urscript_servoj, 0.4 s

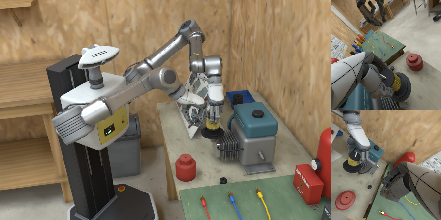R joints 112 63 -74 111 100 -67 40, 603 -65 328, 0 0 -100, 78 63 0, 7, tips 16 37 134, 25 60 135, 7 60 135, -11 46 60. L joints 124 74 -104 120 116 -42 7, 581 145 231, 0 0 -100, -56 83 0, 51, tips 13 -14 134, 26 -81 135, 7 -81 135, -11 -47 60. Torso joints 535. Base. Camera 1143 -1070 1045, -48 72 -50, 85 53 -5
servoj([1.9548, 1.0927, -1.2880, 1.9439, 1.7374, -1.1618, 0.6981]) # right
rq_move(238) # right
set_thumb([0.016, 0.037, 0.134]) # right
set_index([0.025, 0.060, 0.135]) # right
set_middle([0.007, 0.060, 0.135]) # right
set_ring([-0.011, 0.046, 0.060]) # right
servoj([2.1566, 1.2925, -1.8214, 2.0891, 2.0263, -0.7278, 0.1293]) # left
rq_move(131) # left
set_thumb([0.013, -0.014, 0.134]) # left
set_index([0.026, -0.081, 0.135]) # left
set_middle([0.007, -0.081, 0.135]) # left
set_ring([-0.011, -0.047, 0.060]) # left
set_torso([0.535])
set_base([0.000, 0.000, 0.0000])

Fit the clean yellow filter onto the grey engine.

servoj([1.9556, 1.0923, -1.2875, 1.9425, 1.7386, -1.1628, 0.6973]) # right
rq_move(255) # right
set_thumb([0.012, 0.053, 0.129]) # right
set_index([0.024, 0.051, 0.132]) # right
set_middle([0.007, 0.053, 0.132]) # right
servoj([2.1632, 1.2873, -1.8561, 2.1004, 2.0135, -0.6955, 0.1320]) # left
rq_move(168) # left
set_thumb([0.010, -0.033, 0.131]) # left
set_index([0.024, -0.072, 0.134]) # left
set_middle([0.007, -0.072, 0.133]) # left
set_base([0.000, 0.000, -0.0004])
